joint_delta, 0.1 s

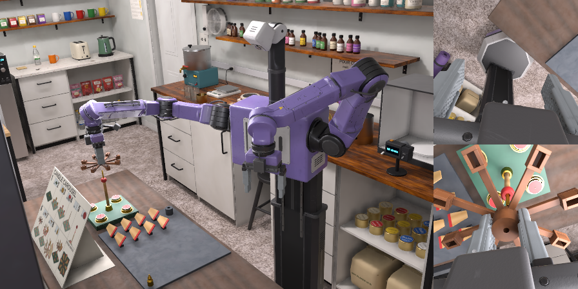R joints 112 91 79 79 -48 -125 60, 413 -633 263, 0 1 -100, -47 -88 -1, 30. L joints 166 28 29 114 -9 -84 77, 424 183 358, 0 0 -100, 25 -97 0, 94. Torso joints 833. Base. Camera 1396 832 987, -71 -60 -38, -62 78 -7

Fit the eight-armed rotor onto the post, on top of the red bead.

R494505491503484525484493 L500501500500500500500500 B500500500
